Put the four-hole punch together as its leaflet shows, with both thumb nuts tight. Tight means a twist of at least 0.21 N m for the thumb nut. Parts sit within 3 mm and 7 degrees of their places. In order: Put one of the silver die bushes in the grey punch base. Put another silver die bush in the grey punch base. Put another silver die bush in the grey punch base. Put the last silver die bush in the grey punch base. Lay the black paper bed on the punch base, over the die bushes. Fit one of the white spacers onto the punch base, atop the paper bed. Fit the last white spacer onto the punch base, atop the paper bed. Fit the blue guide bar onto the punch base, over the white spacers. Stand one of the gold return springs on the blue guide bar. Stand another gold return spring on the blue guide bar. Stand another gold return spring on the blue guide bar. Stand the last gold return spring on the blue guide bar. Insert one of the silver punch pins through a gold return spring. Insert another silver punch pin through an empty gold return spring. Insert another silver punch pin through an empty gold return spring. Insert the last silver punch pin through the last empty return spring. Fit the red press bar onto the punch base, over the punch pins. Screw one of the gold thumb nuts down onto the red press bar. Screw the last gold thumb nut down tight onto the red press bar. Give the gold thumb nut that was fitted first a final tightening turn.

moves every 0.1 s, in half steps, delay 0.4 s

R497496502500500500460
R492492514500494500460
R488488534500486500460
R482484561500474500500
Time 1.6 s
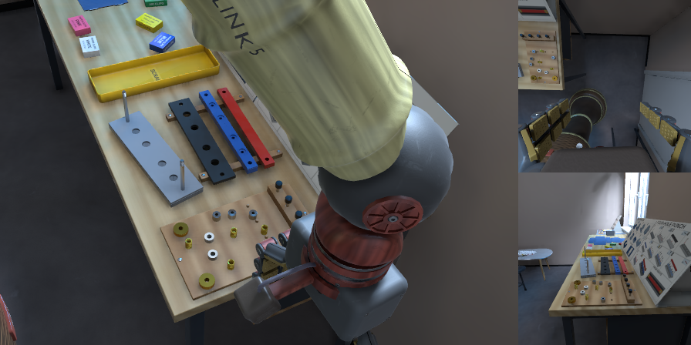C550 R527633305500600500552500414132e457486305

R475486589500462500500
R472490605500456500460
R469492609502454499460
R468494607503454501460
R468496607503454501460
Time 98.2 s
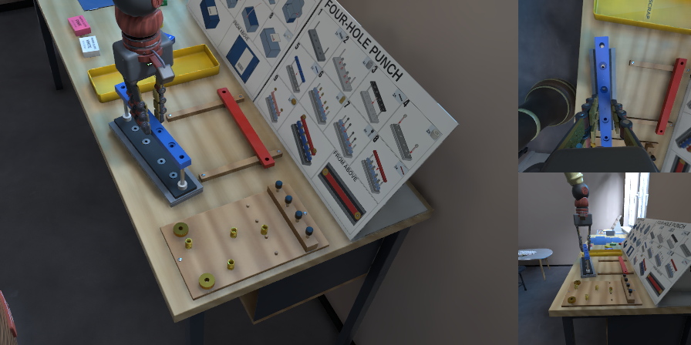C550 R466690440503600503580496560024e439531388

R498504497
R497502495
R497500495
hold
R497498495
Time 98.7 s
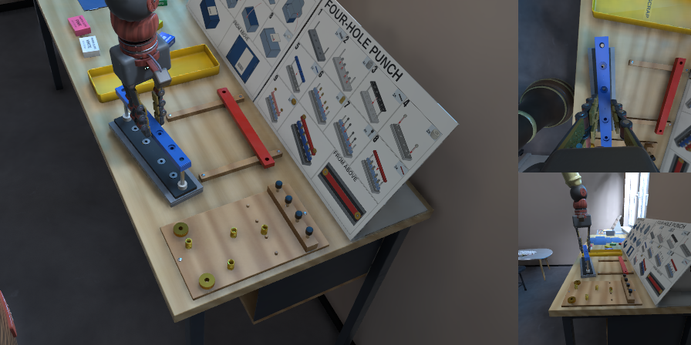C550 R466692441505600503580494560024e439532388

hold
hold
R498512497496500505500
R501532497492500510500
R501546497
R501548497499500503500
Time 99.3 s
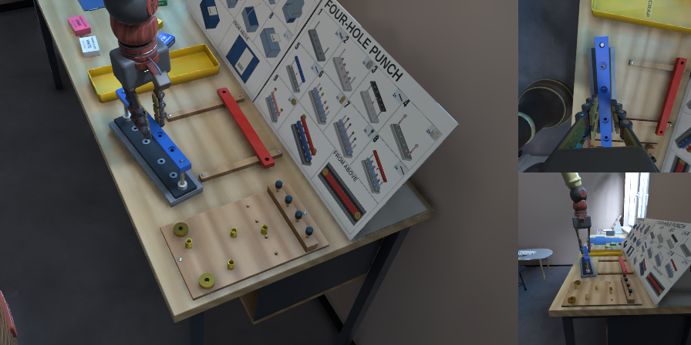C550 R466693441505600504580494560024e439533389

R498534497
R500518496
R500506496
hold
hold
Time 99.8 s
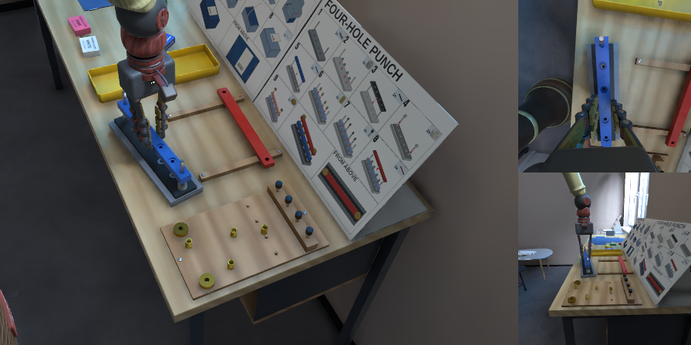C550 R466703441500600499580501560024e443543392

hold
R499496498500500500514
R499496498500500500510
hold
hold
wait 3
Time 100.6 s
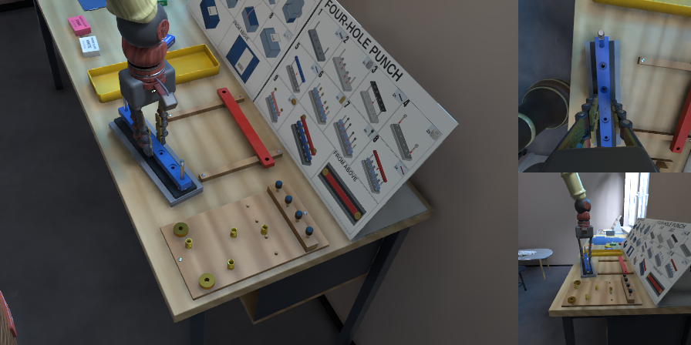C550 R466705441500600500580500560024e443545393

hold
R500484496
R500462496
R503438486500500500488
R511418469
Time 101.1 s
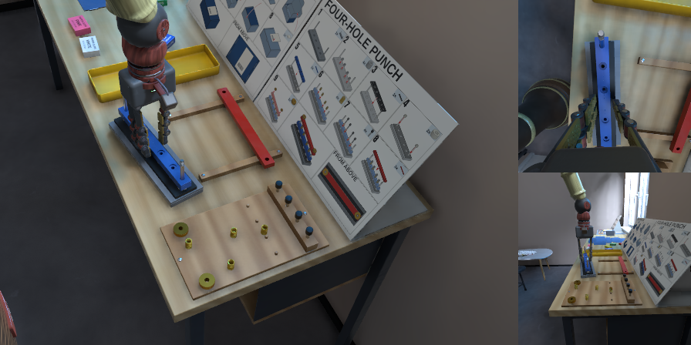C550 R466705441500600500580500560034e443545393

R521420444
R532436419
R537460401
R541478396
R543492395
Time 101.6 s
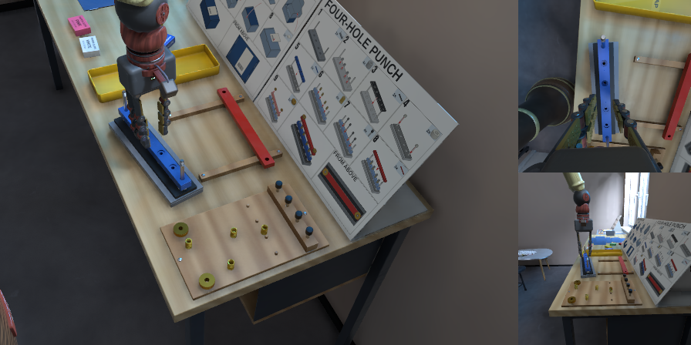C550 R468692437500600500580499560033e443530386

R543500392
R542510393
R540524395
R536544407
R529564425
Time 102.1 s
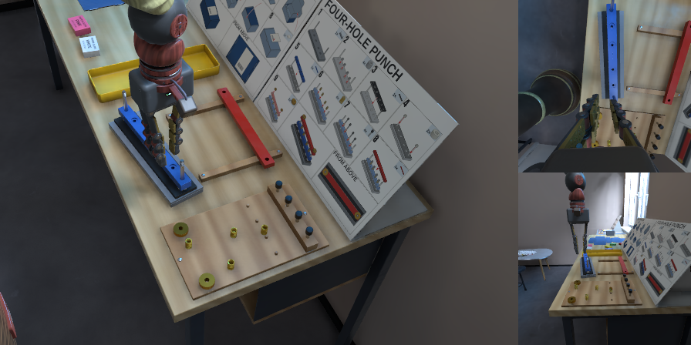C550 R478684411500600500580500560022e451521371

R518570453
R507562477
R502540492
R500516496
hold
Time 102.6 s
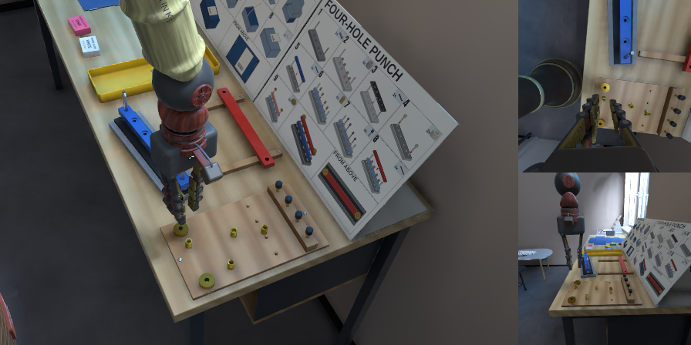C550 R488696388499600500580501560022e464529364

hold
hold
hold
R499498498
hold
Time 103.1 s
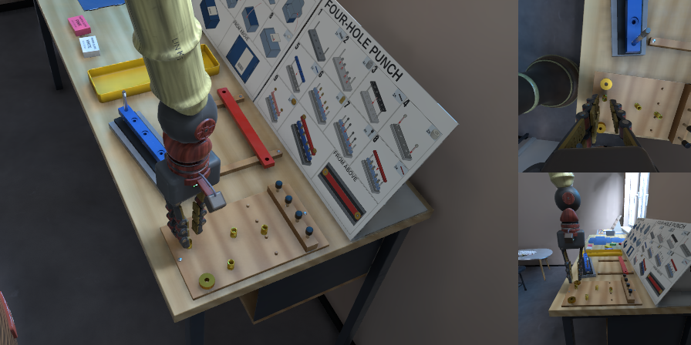C550 R488703386500600500580500560022e465534365

hold
R500514500
R499532503
R498538501
R499528498
R499514498
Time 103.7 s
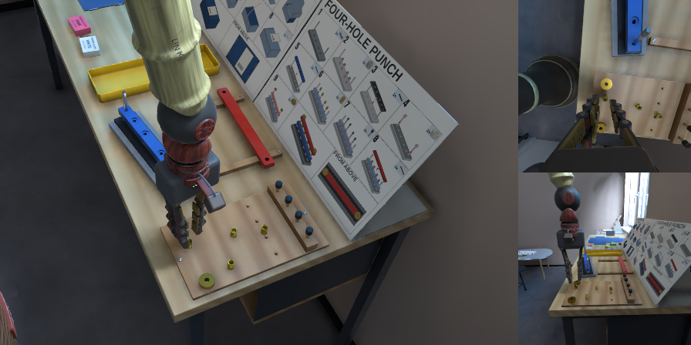C550 R488704386500600500580500560022e466535365

R498502497
hold
R500496496500500500478
hold
hold
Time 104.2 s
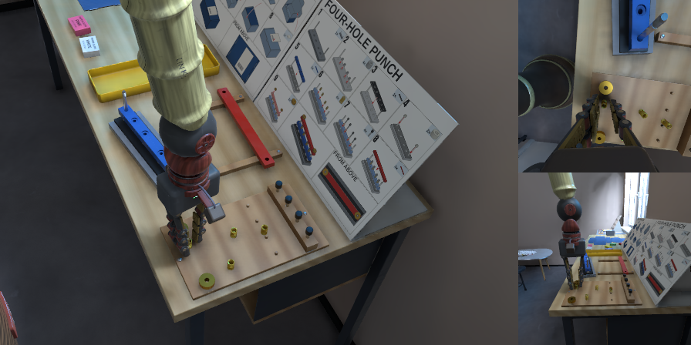C550 R488712387500600499580501560022e467541367

hold
R499496498
hold
hold
hold
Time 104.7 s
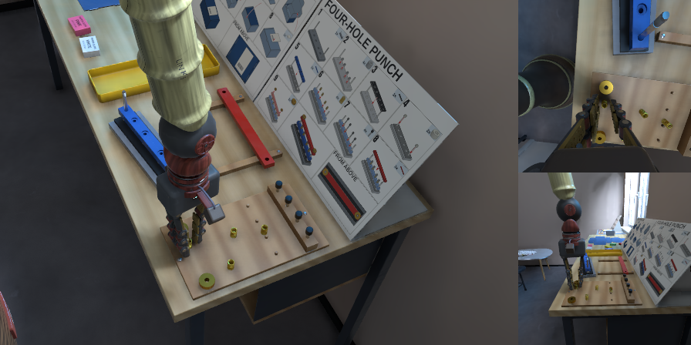C550 R488712387500600499580501560020e468541367

hold
hold
hold
hold
R499476498
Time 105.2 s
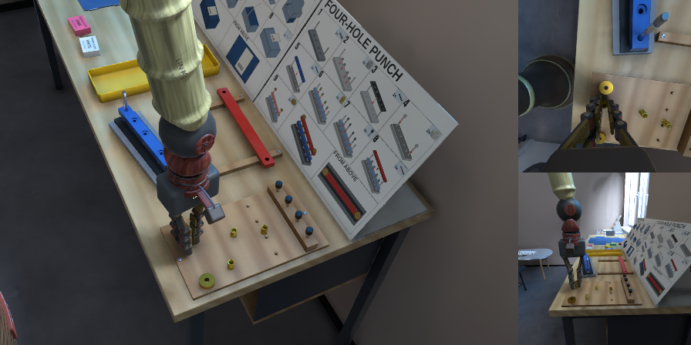C550 R488711387500600499580501560010e467541367

R498454501
R493428511
R484414524
R477414545
R467428563
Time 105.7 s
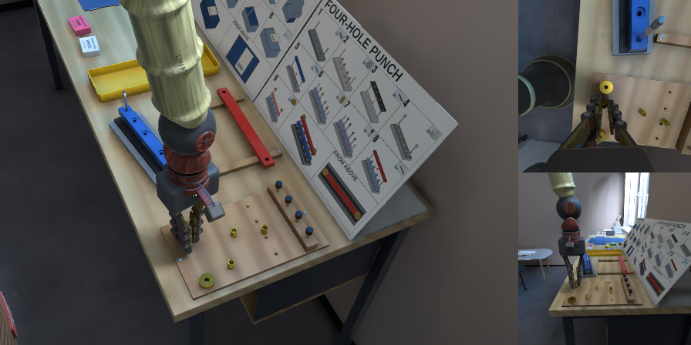C550 R488707387500600500580500560010e466537366

R460448579
R458462588501500502500
R456474591
R453482591
R453490591
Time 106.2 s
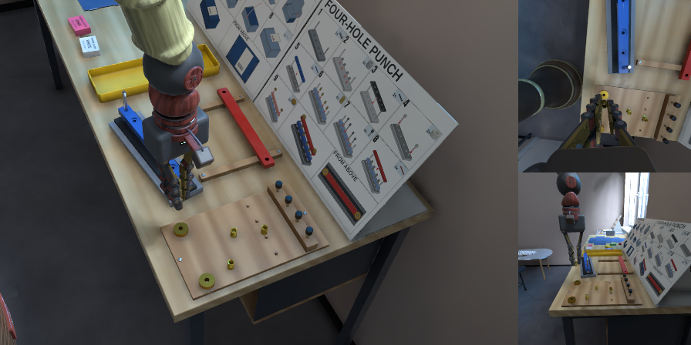C550 R481688401500600499580500560010e454522369

R453494591
R451500592
R453502594
R453508591
R455512590
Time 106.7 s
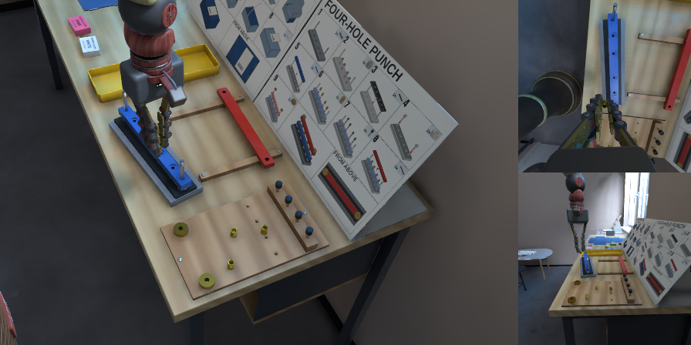C550 R469685426500600499580501560010e443524381

R458524580
R464534567
R478540540
R491536515
R500522500
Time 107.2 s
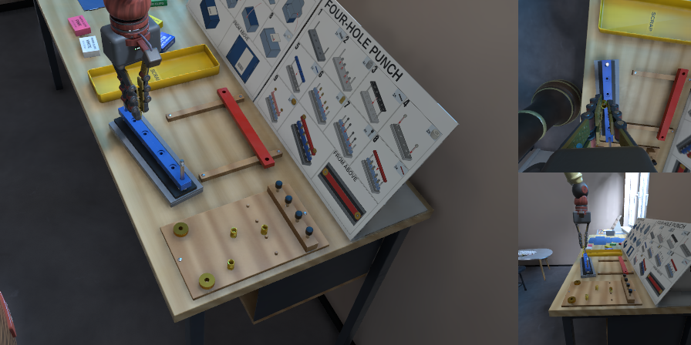C550 R457689450500600499580501560010e435534393

hold
hold
hold
hold
hold
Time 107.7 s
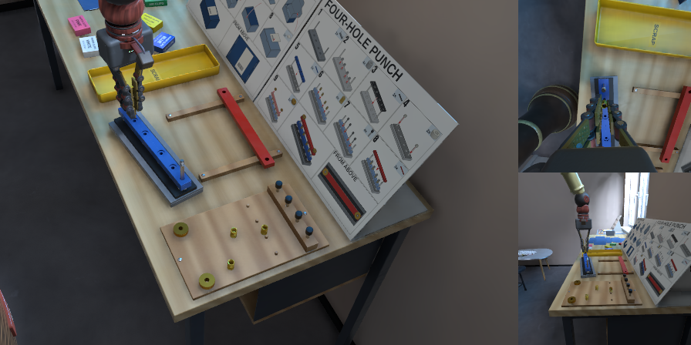C550 R454697456500600500580500560010e433542397

hold
hold
R498498497
R498502497
R498508497
R501508497
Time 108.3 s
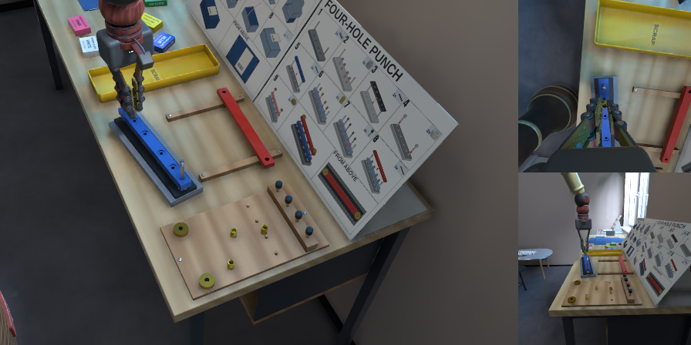C550 R454697456500600500580500560010e433542397

R501508497
R501506497
R498506497
R499502498
R499500498
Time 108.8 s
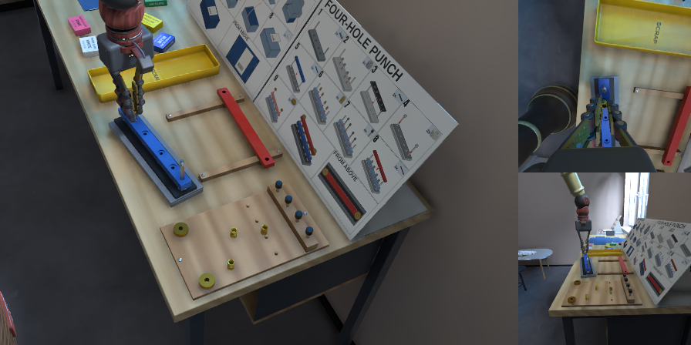C550 R454699456500600500580500560010e434544398

R499498498
R501500497
hold
R499500498
R499500498
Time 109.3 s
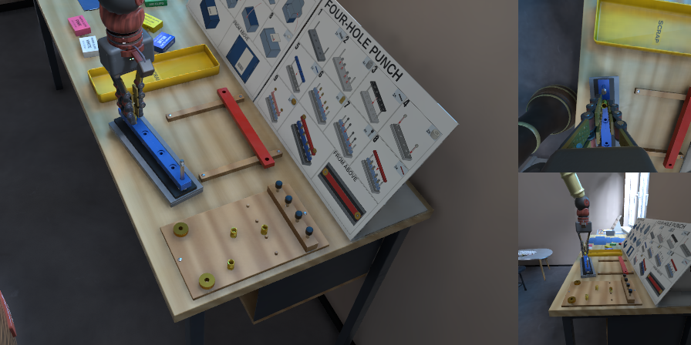C550 R454701456500600500580500560010e434545398

R499496498
R498496497
hold
hold
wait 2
R501496497500500500514
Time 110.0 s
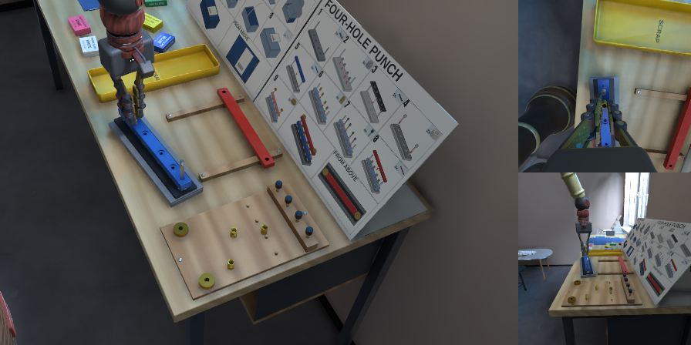C550 R454702456500600500580500560010e434546399

R501496497500500500512
hold
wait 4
R498482497
R500460496
R510442486
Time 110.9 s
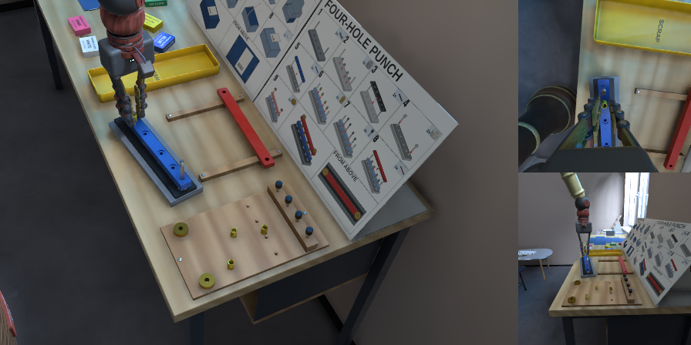C550 R454702456500600500580500560022e434546399

R525434465
R543440445
R559454428
R568470420
R571480418
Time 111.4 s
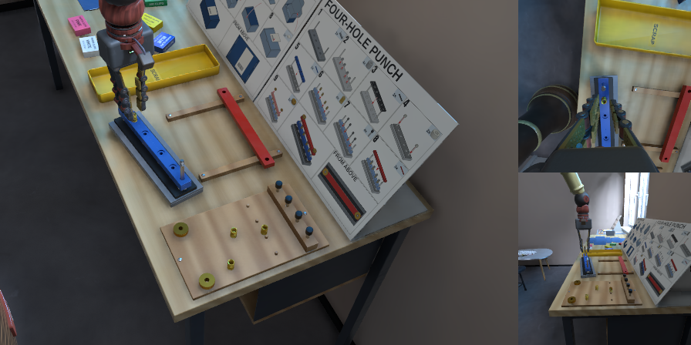C550 R456693455500600500580500560022e435537394

R570488416
R571492413
R571494413
R571498413
R572504415
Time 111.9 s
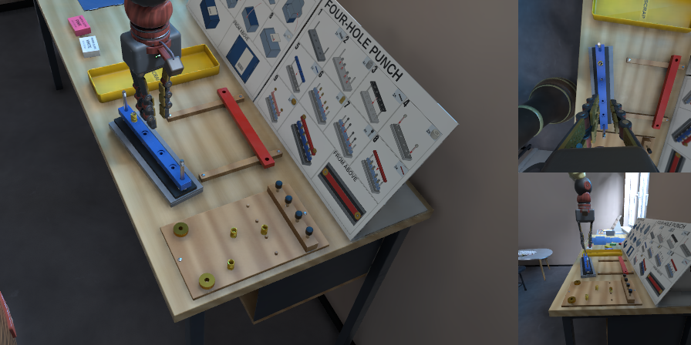C550 R473684435499600500580500560022e445527382

R571508418
R568518417
R567528418
R559546428
R548562441
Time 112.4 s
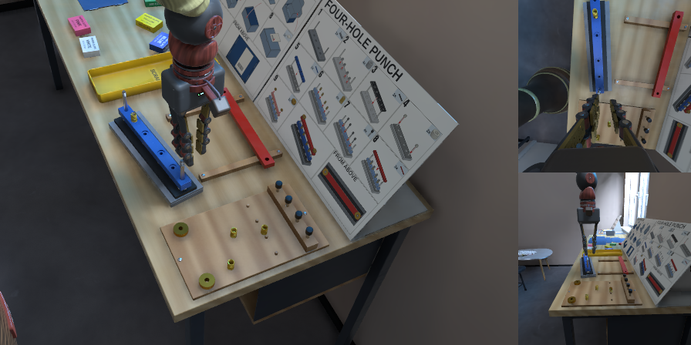C550 R492685413499600500580500560022e459525370

R529566460
R514556482
R502534496
R499512498
hold
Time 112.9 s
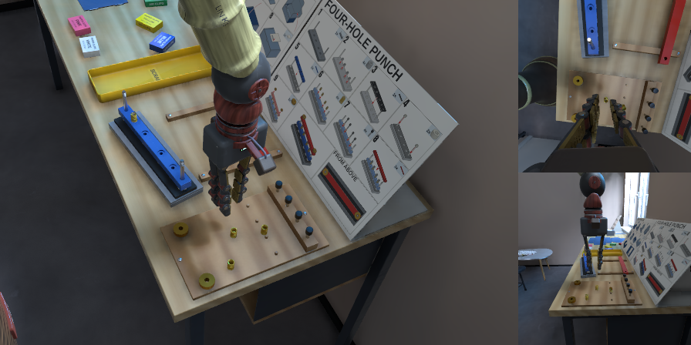C550 R507697395499600500580501560022e472535363

hold
hold
hold
hold
hold
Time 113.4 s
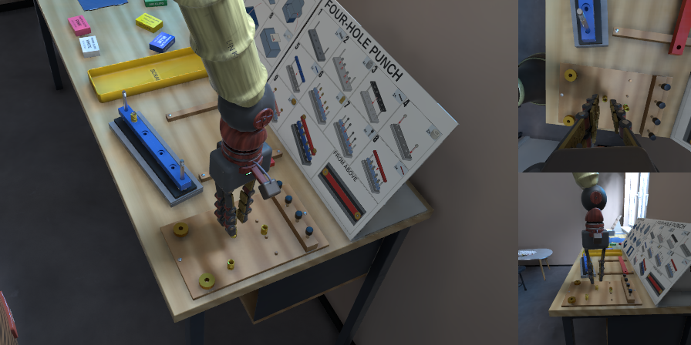C550 R508703394500600500580501560022e473539364

R499514498
R500532500
R499538498
R502528499
R501514497
hold
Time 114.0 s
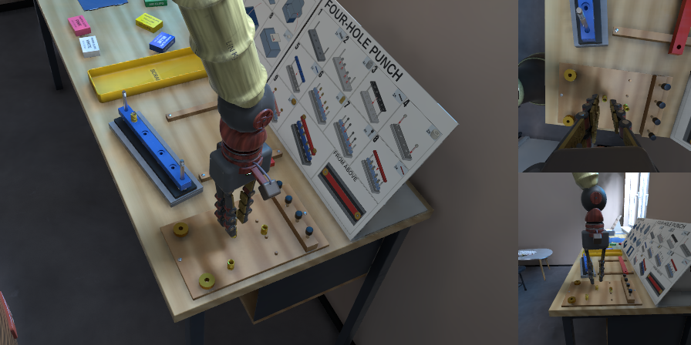C550 R508706394499600500580501560022e474543365

hold
R498494497502500499478
R499496498
hold
hold
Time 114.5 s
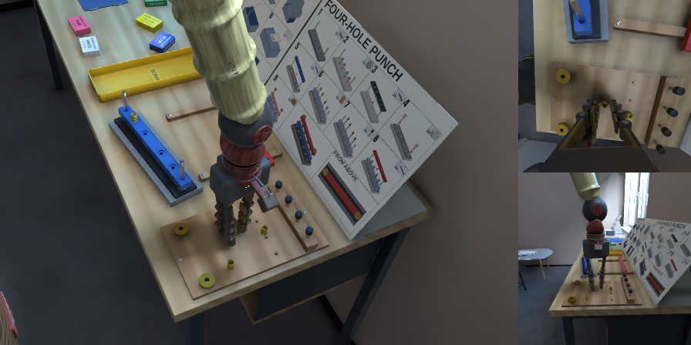C550 R509712394499600500580501560022e475546366

hold
hold
hold
hold
hold
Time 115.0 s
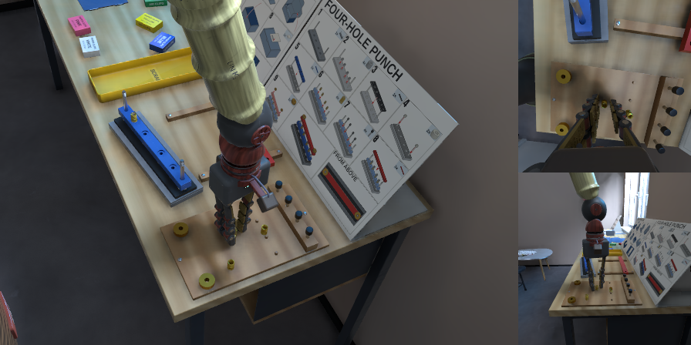C550 R509711394500600500580500560017e475546366

hold
hold
hold
R499476498
R497454499
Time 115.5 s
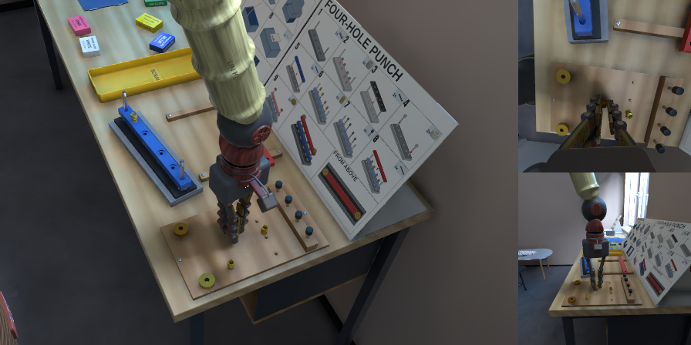C550 R509711394500600500580500560009e475546366

R492426505
R484412512
R473408529498500501500
R458416543
R446432557
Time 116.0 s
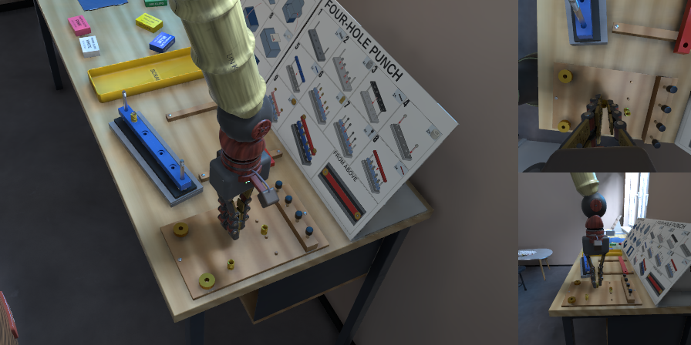C550 R508705394500600500580500560009e472539365

R438450567
R431466571
R431478574
R431488574
R429494575
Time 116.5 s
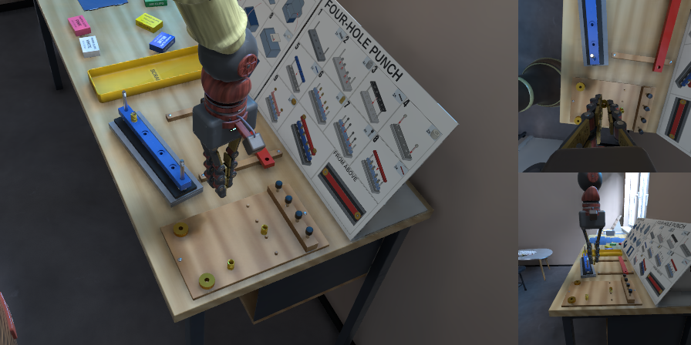C550 R498685405501600500580500560009e460524368

R429500575
R429506575
R431514574
R433524570
R443538560
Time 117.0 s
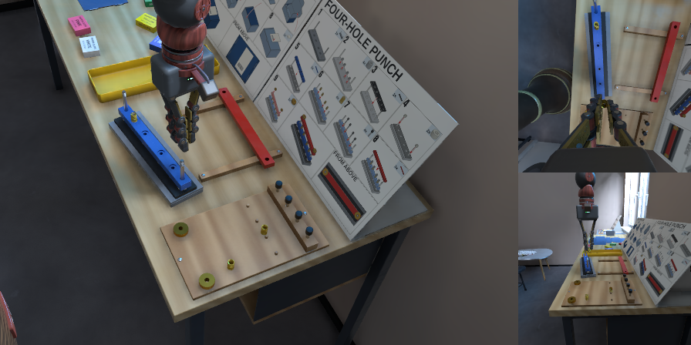C550 R480681426500600499580500560009e447524379

R456550547
R474550526
R491540508
R499522498
hold
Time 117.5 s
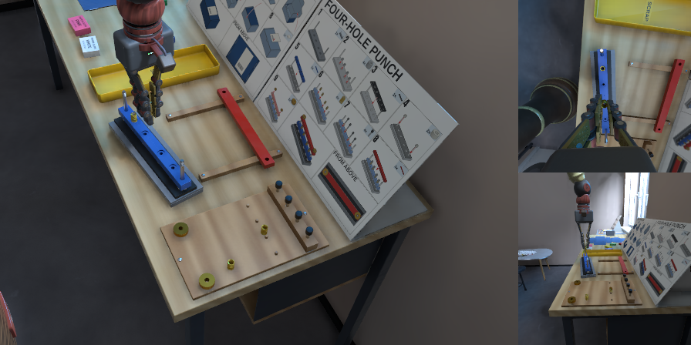C550 R463689445500600499580501560009e438534391

hold
hold
hold
hold
hold
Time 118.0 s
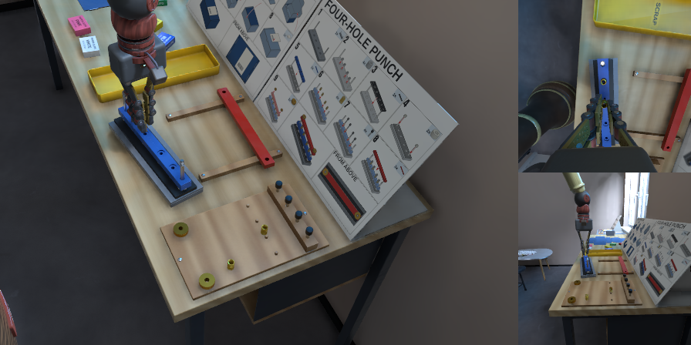C550 R461697447500600500580500560009e438539393

hold
R498500497
R499506498
R501508497
R501508497
R501508497
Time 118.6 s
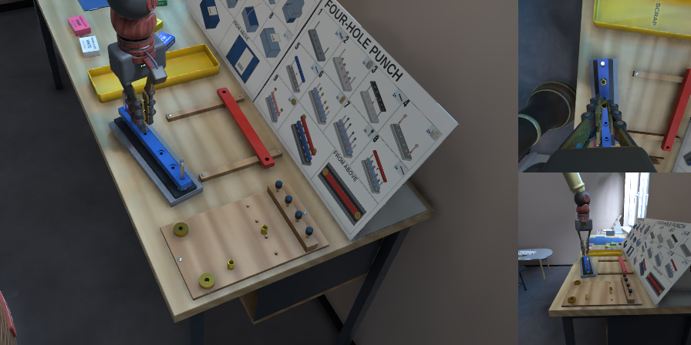C550 R461697447500600500580500560009e438540393

R498508497
R499504498
R499500498
R499498498
R500500496
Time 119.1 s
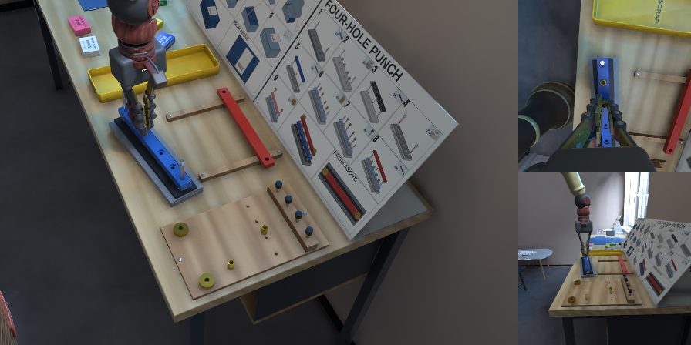C550 R461700447500600500580500560009e439542394

R500500496
R500500496
R499500498
R499496498
hold
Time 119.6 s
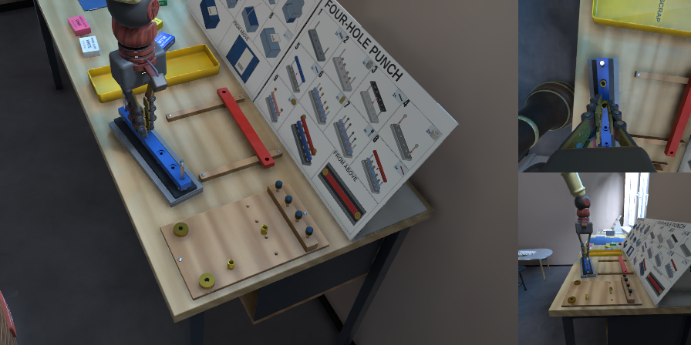C550 R461701447500600500580500560009e439543395

hold
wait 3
R500496496500500500514
R498496497500500500513
hold
hold
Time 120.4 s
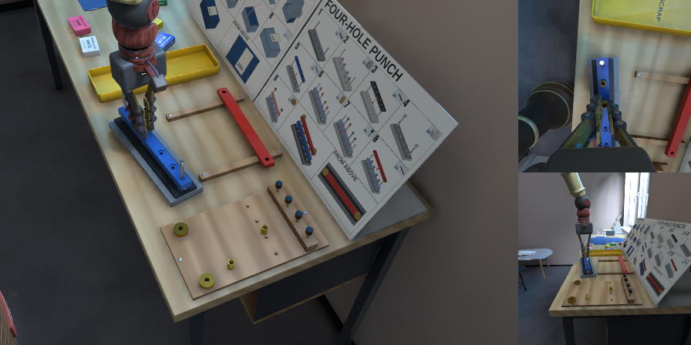C550 R461701447500600500580500560009e439543395

hold
R501496497
R501494497
R501480497
R500458496
R513440487
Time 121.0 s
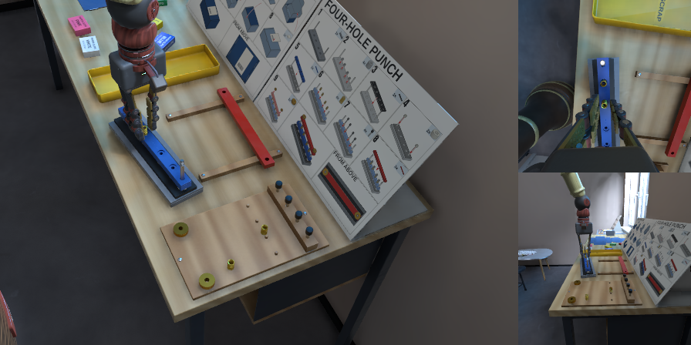C550 R461701447500600500580500560022e439543395

R531434471
R555442452
R570456439
R580472431
R582480432
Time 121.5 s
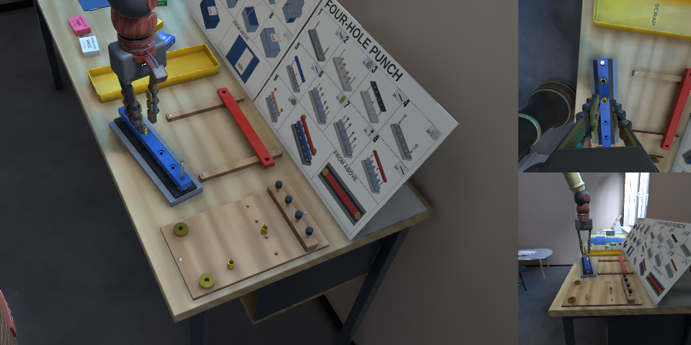C550 R463693446500600500580500560022e439534390

R581488430
R581490430
R580496428
R583498429
R583506429
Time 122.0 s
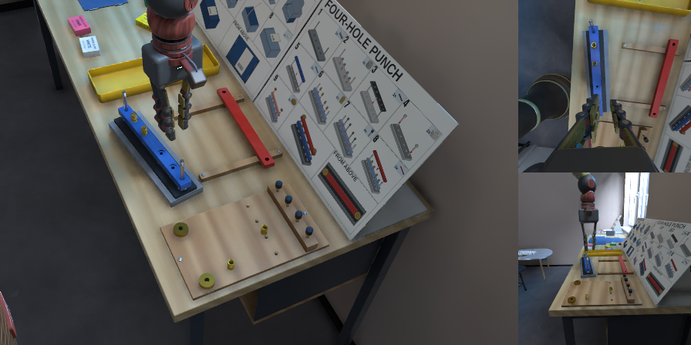C550 R483684429499600500580500560022e452527379

R581510430
R580522431
R577530435
R564550443
R551564456
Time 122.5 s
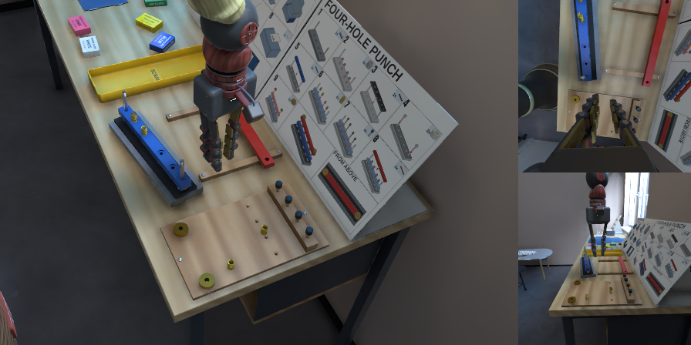C550 R505685411499600500580501560022e465528368

R528564473
R511552488
R500528496
R496508498
hold
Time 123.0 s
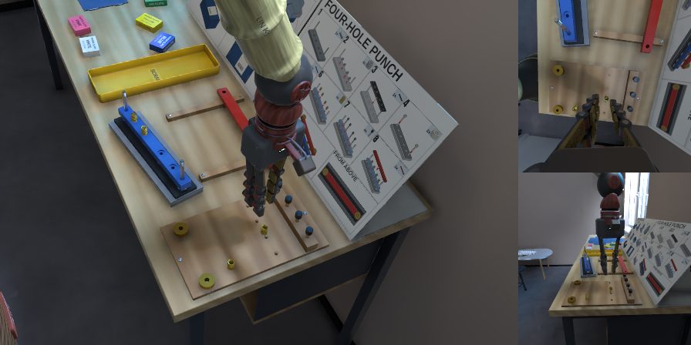C550 R522698397499600500580501560022e478541362

hold
hold
hold
hold
hold
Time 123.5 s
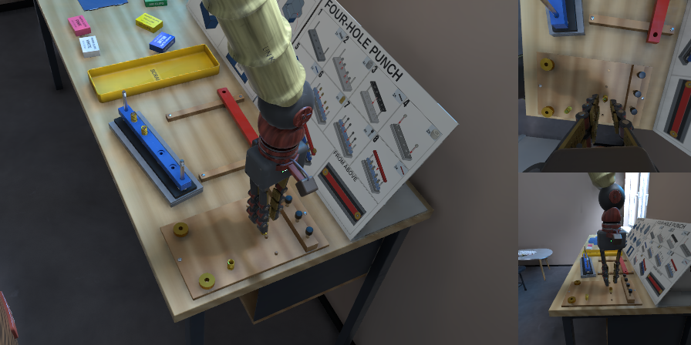C550 R523703396500600500580501560022e478544363

R500514500
R502532499
R501538497
R502528499
R499512498
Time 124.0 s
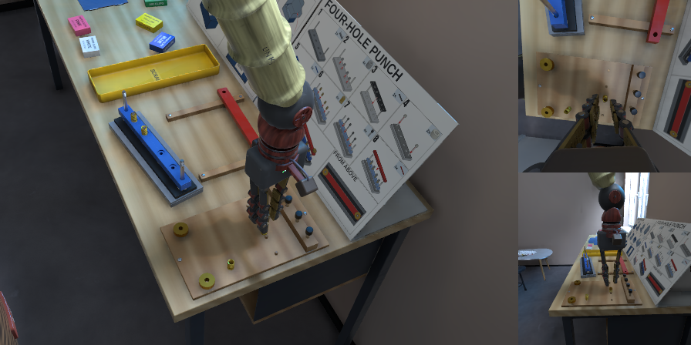C550 R523705397500600500580500560022e479545363

hold
R499494498
R499496498500500500478
hold
hold
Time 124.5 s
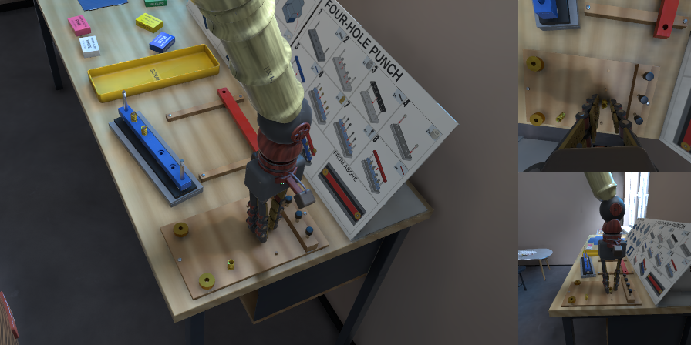C550 R523711397500600500580501560022e480551364

hold
hold
hold
hold
hold
